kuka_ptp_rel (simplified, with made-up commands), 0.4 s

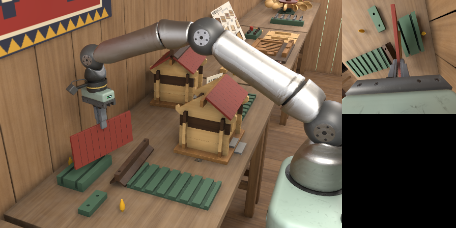R joints 6 57 13 55 -10 73 -68, 710 -1 191, -7 3 -100, 95 -31 -8, 7. Torso joints 584. Base. Camera 73 950 787, 34 -83 -45, -92 -39 1

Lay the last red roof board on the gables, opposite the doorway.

PTP_REL {A1 6.63, A2 -5.80, A3 -2.41, A4 8.28, A5 9.04, A6 1.80, A7 16.83}
GRIP(0.4)
